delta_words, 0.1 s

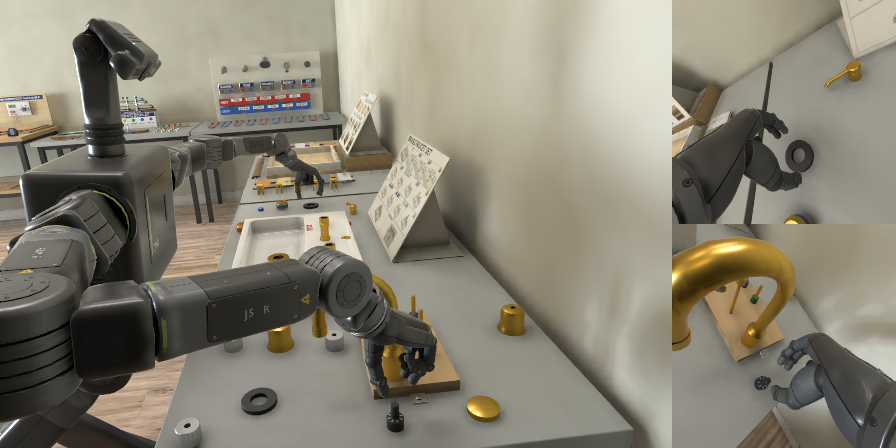R 59 435 567, 0 100 0, 82 0 58, 32, tips 15 23 125, 23 70 125, 6 70 125, -10 40 66, -22 39 59. L -125 469 1690, 1 100 0, -88 1 -47, 65, tips 15 -7 125, 24 -86 126, 6 -86 126, -10 -40 66, -21 -39 60. Base. Camera 519, -2 33 94, 100 6 0

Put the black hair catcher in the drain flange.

R right 1 down 1 near 2 open 1t500500500i500500500m500500500r500499500l501500500 L right 0 close 1t500500500i500500500m500500500r500500499l500500500
